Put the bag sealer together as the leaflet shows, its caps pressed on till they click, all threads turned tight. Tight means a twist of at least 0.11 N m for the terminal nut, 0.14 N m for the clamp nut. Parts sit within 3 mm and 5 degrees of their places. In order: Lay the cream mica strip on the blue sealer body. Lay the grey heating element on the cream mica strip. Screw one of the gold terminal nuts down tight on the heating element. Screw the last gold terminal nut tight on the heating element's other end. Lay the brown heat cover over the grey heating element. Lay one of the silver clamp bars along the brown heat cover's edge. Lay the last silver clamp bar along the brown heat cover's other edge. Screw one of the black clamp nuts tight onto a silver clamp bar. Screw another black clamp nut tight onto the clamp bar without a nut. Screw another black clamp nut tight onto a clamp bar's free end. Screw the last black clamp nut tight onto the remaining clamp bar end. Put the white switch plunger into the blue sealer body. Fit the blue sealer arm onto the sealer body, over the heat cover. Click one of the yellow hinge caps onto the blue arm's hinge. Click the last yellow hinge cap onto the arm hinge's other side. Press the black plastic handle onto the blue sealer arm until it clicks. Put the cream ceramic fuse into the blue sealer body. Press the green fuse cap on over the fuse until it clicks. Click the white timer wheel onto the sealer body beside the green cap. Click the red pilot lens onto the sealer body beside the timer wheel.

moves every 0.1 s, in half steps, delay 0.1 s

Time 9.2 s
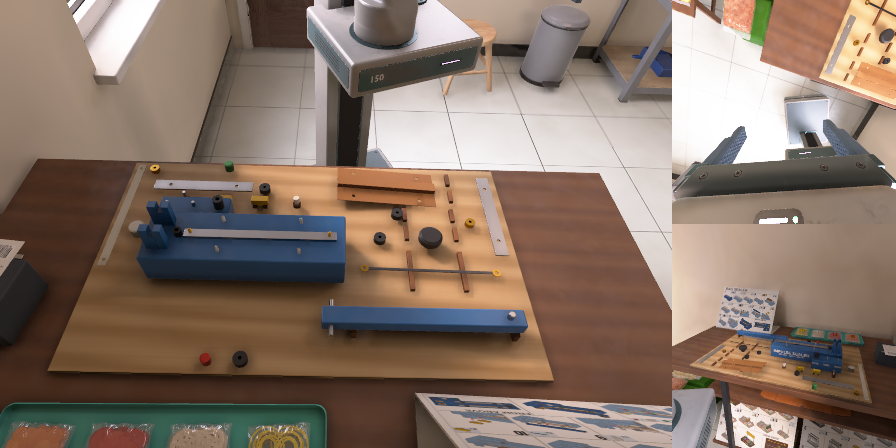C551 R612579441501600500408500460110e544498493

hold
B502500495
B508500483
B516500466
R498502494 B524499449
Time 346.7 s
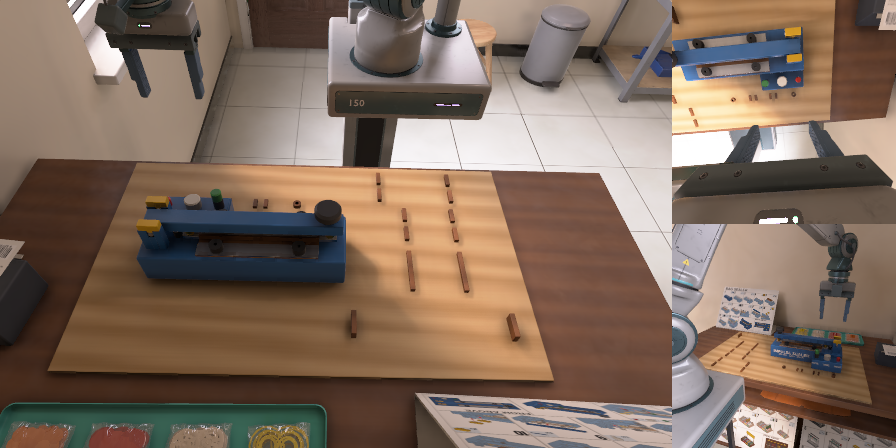C551 R439599389499600499400499500070e500507444

done
